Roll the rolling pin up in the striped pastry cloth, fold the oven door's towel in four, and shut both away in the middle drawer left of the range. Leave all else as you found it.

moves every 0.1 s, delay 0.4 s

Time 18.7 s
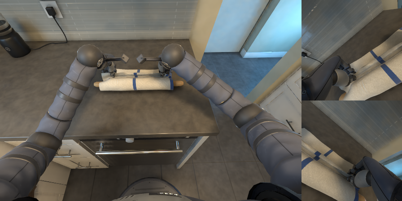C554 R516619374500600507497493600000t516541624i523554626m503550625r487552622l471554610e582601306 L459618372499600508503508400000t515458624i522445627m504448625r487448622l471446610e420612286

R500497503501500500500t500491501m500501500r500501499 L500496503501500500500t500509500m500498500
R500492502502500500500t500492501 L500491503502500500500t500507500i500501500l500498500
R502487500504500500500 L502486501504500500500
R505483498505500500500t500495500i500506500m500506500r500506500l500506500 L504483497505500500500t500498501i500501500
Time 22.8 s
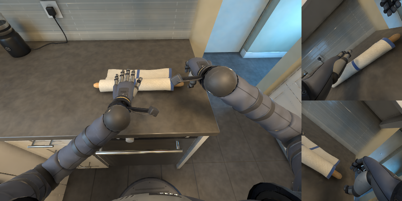C554 R541603352499594533497467594052t515513624i521580625m504580625r487581622l473582609e612599288 L483624342498589545503545411030t556396574i526357596m504346602r482355597l460377585e421626262

L500503500
Li500500499
hold
Li500500499l500500499
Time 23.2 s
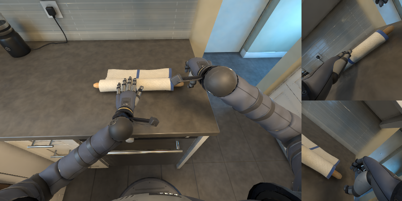C554 R541603352499594533497467594052t515513624i521580625m504580625r487581622l473582609e611599288 L484632341498588547503547412030t556396574i526356597m504346602r482355597l460377584e419628257

hold
L499500501l500500499
hold
L499500501
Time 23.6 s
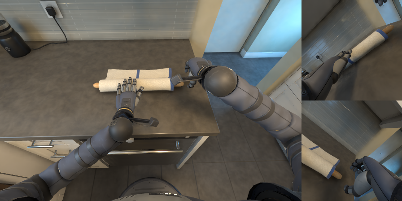C554 R541603352499594533497467594052t515513624i521580625m504580625r487581622l473582609e611599288 L484633341498588547503547412030t556396574i526357596m504346602r482355597l460377586e419628257

L499500500
hold
hold
L500501504
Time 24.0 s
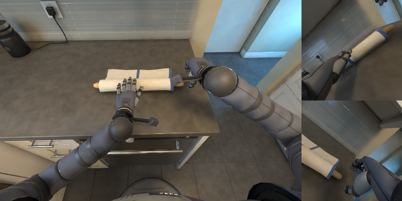C554 R541603352499594533497467594052t515513624i521580625m504580625r487581622l473582609e611599288 L483633342498588547503547412030t556396574i526357596m504346602r482355597l460377585e419627257

L500503511
L500504518
L500504523
L499505527i500500501
L499504529
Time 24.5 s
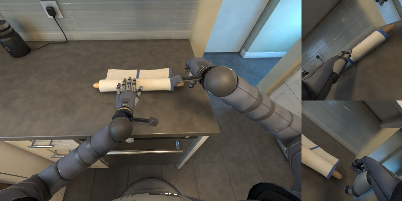C554 R541603352499594533497467594052t515513624i521580625m504580625r487581622l473582609e611599288 L483633343498588547503547412030t556396574i526357596m504346602r482355597l460377585e419627258

L499504530
L499504532l500501502
L498504534l500502503
L498505535
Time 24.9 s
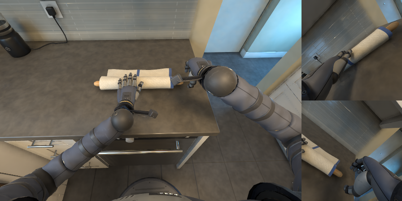C554 R541603352499594533497467594052t515513624i521580625m504580625r487581622l473582609e611599288 L483635354498588547503547412030t556396574i526356596m504346602r482355597l460376583e422626264

L499505535
L499505534
L498506533t500502504
L498507534t501503504
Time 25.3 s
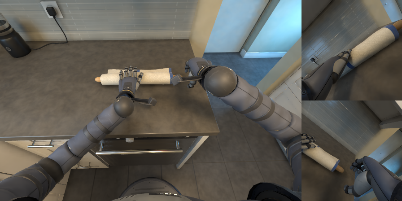C554 R541603352499594533497467594052t515513624i521580625m504580625r487581622l473582609e611599289 L482634368499588548503548412028t556394571i526356597m504346602r482355597l460377585e425624272

L498507535t501503505
L498506534t501503505
L498507532
L497507532t500502502
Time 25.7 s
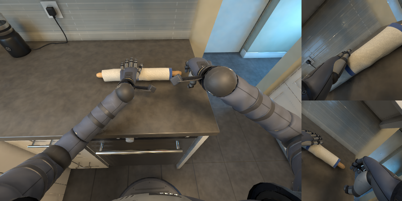C554 R541603352499594533497467594052t515513624i521580625m504580625r487581622l473582609e611599289 L482634383499588548504548412029t556395572i526356597m504346602r482355597l460378586e429620281

L497507531t501502501
L498506529t501501500
L499505525t501500500
L500505521t501499498
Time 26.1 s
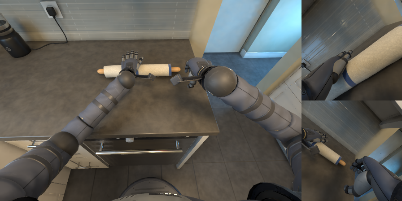C554 R541603352499594533497467594052t515513624i521580625m504580625r487581622l473582609e611599289 L481633397499588547504547412031t556397577i526356597m504346602r482355597l460378586e434614290

L500505515t500498498
Lt500498497
hold
hold
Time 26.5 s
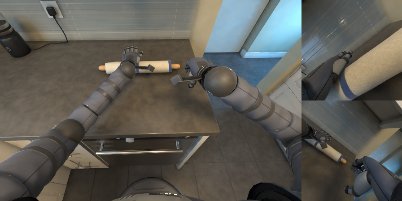C554 R541603352499594533497467594052t515513624i521580625m504580625r487581622l473582609e611599289 L481633408499589546504546411032t556398577i526356597m504346602r482355597l460378586e440608297

hold
L500491498
L500478494t499500500
L500470486
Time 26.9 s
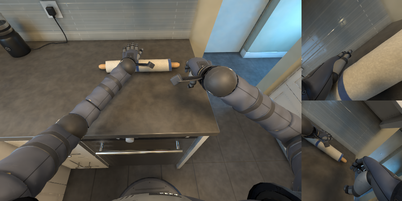C554 R541603352499594533497467594052t515513624i521580625m504580625r487581622l473582609e611599288 L481633411499589546504546411030t556396574i526356597m504346602r482355597l460378586e441607298

R499499500 L499469477
R498498500 L496471471500500500500e481505492
R497497500 L494474467499500500500
R496496500 L492477463498499500500
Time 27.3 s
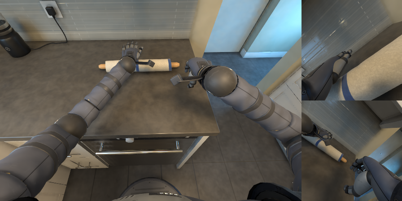C554 R541603352499594533497467594052t515513624i521580625m504580625r487581622l473582609e611599288 L480627409498589546503546411030t555396574i526356597m504346602r482355597l460378586e438607296

R495496500501499500500 L490478459497499500500
R495495500 L487480456497500500500
R494493501500499500500 L485482455496500500500e478504486
R492493501500499500500 L483484455496499501500e478502487
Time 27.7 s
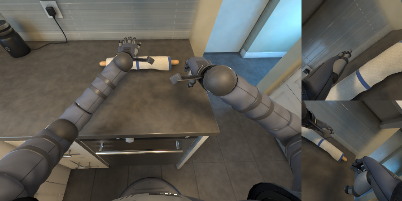C554 R540602353499594533497467594052t515513624i521580625m504580625r487581622l473582609e610599290 L479615396498589546504546411030t555396574i526356597m504346602r482355597l460378586e430610292

R492493501 L483484456496499501500
R493493501500499500500 L483484455496499500500
R493492501 L483484455496499500500
R493493501501499500500 L483484455496499500500
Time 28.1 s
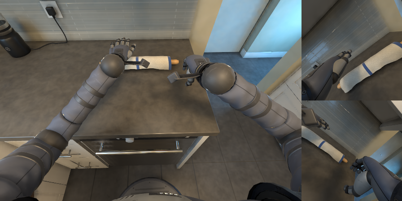C554 R537600353499594534495466594052t515513624i521580625m504580625r487581622l473582609e608599292 L473607377498590543505543410030t555396574i526356597m504346602r482355597l460378586e421613286

R494494501e496496507 L484485458496499500500
R496496501 L490491474
L497497491498500501500
hold
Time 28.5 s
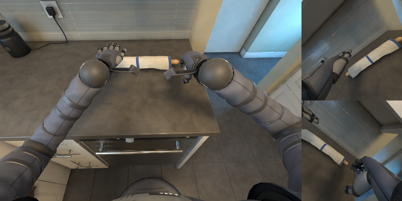C554 R534597353498594534494466594052t515513624i521580625m504580625r487581622l473582609e605599295 L466600357497592538506538408030t555396574i526356597m504346602r482355597l460378586e414614280

hold
hold
hold
R499499500
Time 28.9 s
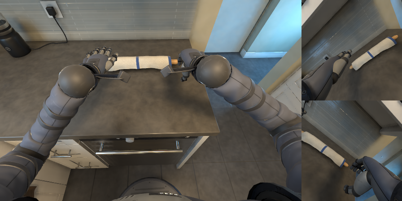C554 R533595354498594534494466594052t515513624i521580625m504580625r487581622l473582609e604598297 L463597348497593536506536407030t555396574i526356597m504346602r482355597l460378586e413613279

hold
hold
hold
hold
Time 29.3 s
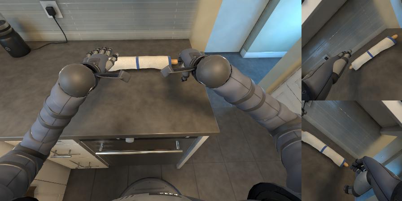C554 R533595354498594534494466594052t515513624i521580625m504580625r487581622l473582609e604598297 L463597348497594535506535407030t555396574i526356597m504346602r482355597l460378586e413613279

R499500500 Lt504502501i500502502
Lt519519511i499510510m500506505r500502502
Lt522547530i497519518m500521516r502510510l502503503
Lt499574543i496527520m500536520r503518516l506508509
Lt456589539i496526516m499531514r504528518l510516515
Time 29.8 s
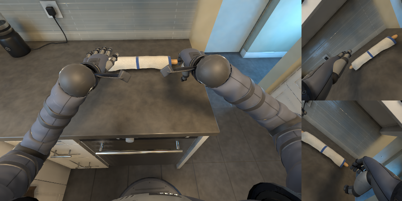C554 R532595354498594534494466594052t515513624i521580625m504580625r487581622l473582609e604598297 L463597348497594535506535407030t556396574i526357597m504346602r482355597l460378586e413613279

Lt446570520i498518509m499521507r503521512l510516513
Lt460539504m500513503r502516507l505509507
Lt481518497m500508501r501510504l502503502
Lt493507498
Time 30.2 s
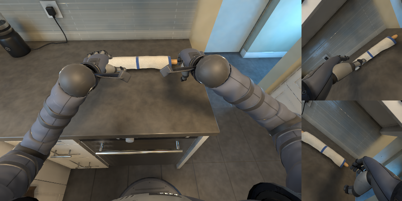C554 R532595354498594534494466594052t515513624i521580625m504580625r487581622l473582609e603598297 L463597348497594535506535407072t561471620i522388621m504381623r486375614l466386595e413613279

Lt494503499r500503501e489492503
Li500498499e477480507
Le471471509
R500500500 Le471468509
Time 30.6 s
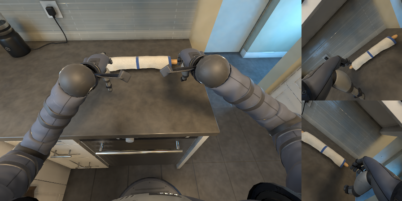C554 R532595354498594534494466594052t515513624i521580625m504580625r487581622l473582609e604598297 L463597348497594535506535407096t519511623i521396625m504394625r487392622l472396602e413613279

L500499500e474467509
Le477467508
Le480468507
hold
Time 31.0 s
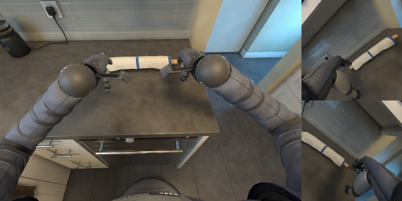C554 R532595354498594534494466594052t515513624i521580625m504580625r487581622l473582609e604598297 L463597348496593535506536407096t516512623i521399626m504394625r487393622l472395602e402602283

L499500500
Le498498500
hold
hold
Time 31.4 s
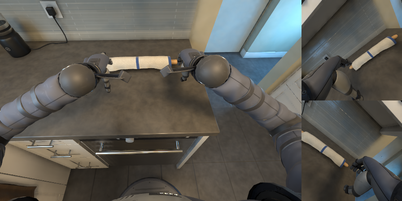C554 R532595354498594534494466594052t515513624i521580625m504580625r487581622l473582609e604598297 L463597348496594535506535407096t516512623i521399626m504394625r487393622l472395602e394591285

hold
B497500494
B493500485
B488500474
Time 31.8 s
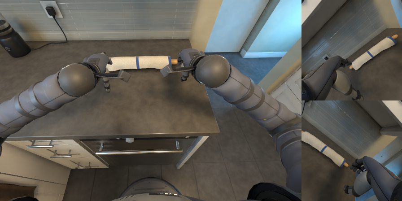C554 R532595354498594534494466594052t515513624i521580625m504580625r487581622l473582609e604598297 L463597348497594535506535407096t516512623i521399626m504394625r487393622l472395602e394590285

R502499497 L502499498 B483501464
L502499499 B479501454
L502499499 B475501445
B471502438
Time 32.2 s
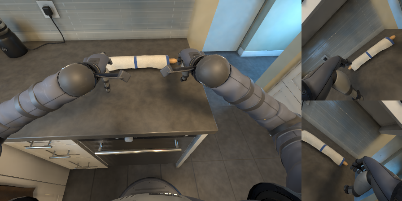C554 R532595354498594534494466594052t515513624i521580625m504580625r487581622l473582609e604598296 L463597348497594535506535407096t516512623i521399626m504394625r487393622l472395602e394590285

R501500499 B468502430
B465503426
L501499499 B463503422
R500499499 B462503419
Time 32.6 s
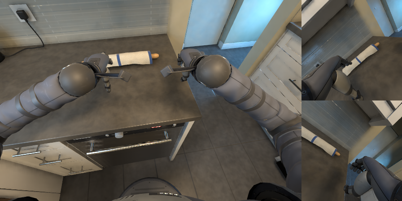C554 R533595353498594534494466594052t515513624i521580625m504580625r487581622l473582609e604598296 L463597348497594535506535407096t516512623i521399626m504394625r487393622l472395602e394590285

B461504418
B460504417
B460504419
B462504422
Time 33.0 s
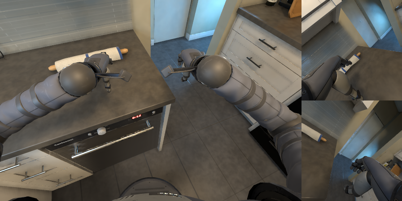C554 R533595354498594534494466594052t515513624i521580625m504580625r487581622l473582609e604598296 L463597348497594535506535407096t516512623i521399626m504394625r487393622l472395602e394590286

B463504425
B465503431
B467503437
R498500500 B471503442
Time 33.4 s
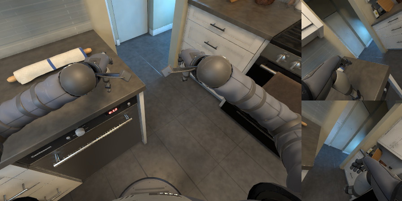C554 R533595354498594534494465594052t515513624i521580625m504580625r487581622l473582609e604598297 L463597348497594535506535407096t516512623i521399626m504394625r487393622l472395602e394590286

L499500500 B475502449
B478502459
L498501501 B482502466
R498500501 B487501474
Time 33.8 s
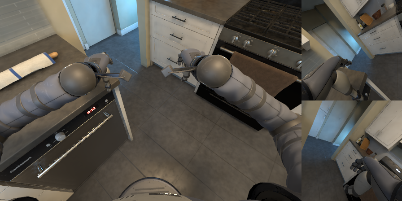C554 R533595354498594535494465594052t515513624i521580625m504580625r487581622l473582609e604598297 L464597349497594535506535407096t516512623i521399626m504394625r487393622l472395602e394590286

B492501483
L498501501
B502501496
R499500501 B508501497
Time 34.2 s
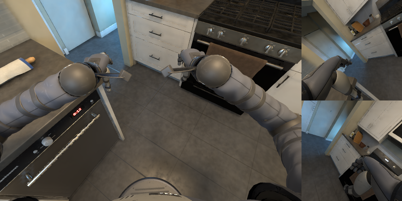C554 R532595354498594535494465594052t515513624i521580625m504580625r487581622l473582609e604598297 L463596348497594535506535407096t516512623i521399626m504394625r487393622l472395602e394590286

B513501494
B518501492
B524501490
B529501488
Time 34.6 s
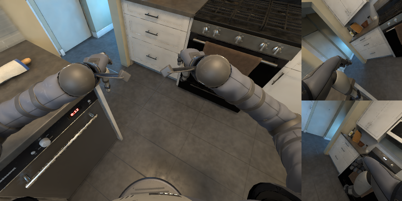C554 R532595354498594535494465594052t515513624i521580625m504580625r487581622l473582609e604598297 L463597348497594535506535407096t516512623i521399626m504394625r487393622l472395602e394590286

B534500486
B539500484
B544500484
B548499484
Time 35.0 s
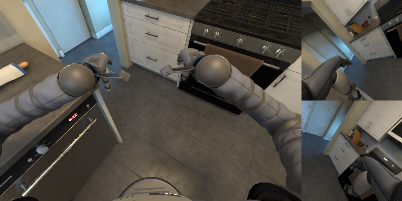C554 R532595354498594535494465594052t515513624i521580625m504580625r487581622l473582609e604598297 L463597348497594535506535407096t516512623i521399626m504394625r487393622l472395602e394590286

B552499482
B556499483
B559498484
B562498483
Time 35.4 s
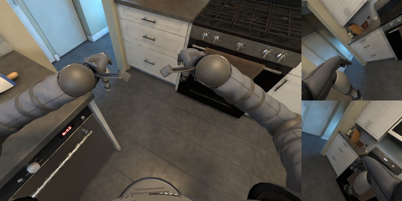C554 R532595354498594535494465594052t515513624i521580625m504580625r487581622l473582609e604598297 L463597348497594535506535407096t516512623i521399626m504394625r487393622l472395602e394590286

B565498484
B568498485
B571498485
B572498486
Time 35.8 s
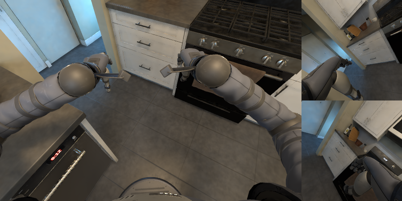C554 R532595354498594534494465594052t515513624i521580625m504580625r487581622l473582609e604598297 L463597348497594535506535407096t516512623i521399626m504394625r487393622l472395602e394590286

B573498487
B574498487
B575498488
B575498488
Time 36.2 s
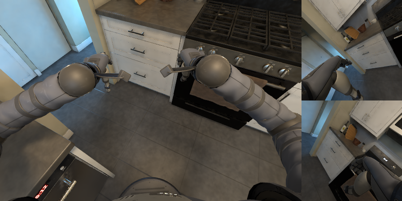C554 R532595354498594534494466594052t515513624i521580625m504580625r487581622l473582609e604598297 L463597348497594535506535407096t516512623i521399626m504394625r487393622l472395602e394590285

B574498488
B573498489
B572498489
B571498490
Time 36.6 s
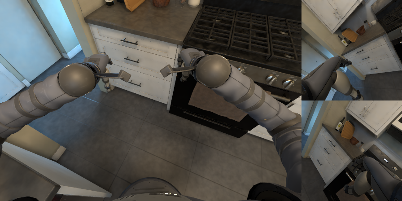C554 R532595354498594534494466594052t515513624i521580625m504580625r487581622l473582609e604598297 L463597348497594535506535407096t516512623i521399626m504394625r487393622l472395602e394590285

B569499490
B566499491
B564499489
B561499489
